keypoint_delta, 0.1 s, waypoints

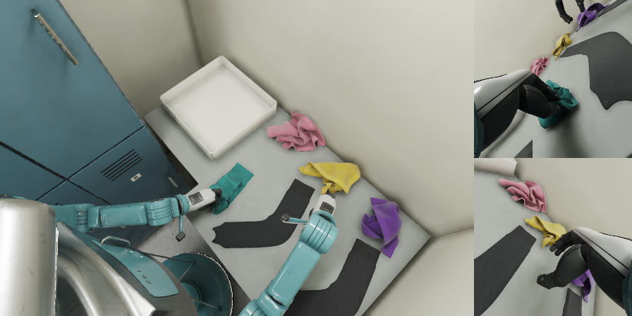R 191 841 201, 0 100 0, 58 0 82, 60, tips 15 9 124, 21 84 125, 4 84 125. L -143 915 263, 22 96 14, -81 27 -52, 4, tips 15 -37 125, 22 -51 126, 4 -60 124. Base. Camera 1744, -6 90 43, 100 7 0

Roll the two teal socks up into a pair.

R501501499502499504496499497t500500500i500500500m500501500 L501501501502500501495503496t504469486i496522489m500504498
